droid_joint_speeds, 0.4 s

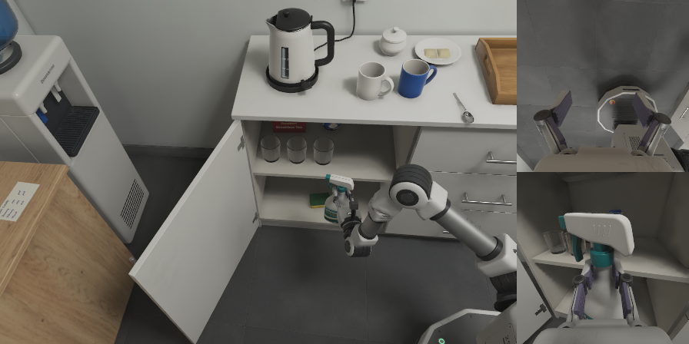R joints 128 22 115 56 96 -16, 528 -559 516, 26 -97 1, -97 -26 0, 30. L joints 157 0 75 0 -81 0, 563 247 716, 0 0 -100, 0 -100 0, 96. Torso joints 110. Camera 612 232 1672, 15 -59 -80, -99 -13 -9

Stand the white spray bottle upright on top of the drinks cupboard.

[0.57, -0.01, -0.01, 0.11, -0.12, -0.55, 0.79, 0.00, 0.00, 0.00, 0.00, 0.00, 0.00, 0.00, 0.000]
